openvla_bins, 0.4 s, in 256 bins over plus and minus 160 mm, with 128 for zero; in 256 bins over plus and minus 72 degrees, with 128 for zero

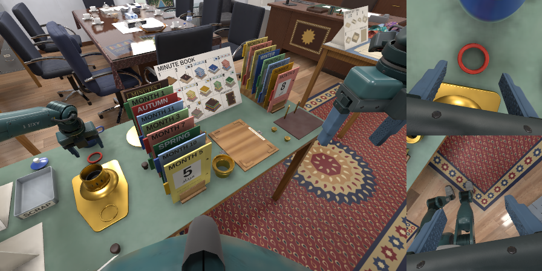R 262 4 326, 0 71 71, 100 0 0, 85. L -441 53 713, -12 57 81, 83 -39 39, 76. Base. Head 0 45. Camera 608, 0 -71 -70

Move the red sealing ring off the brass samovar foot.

128 128 128 128 128 128 196 124 142 146 128 128 128 176 128 128 128 128 128
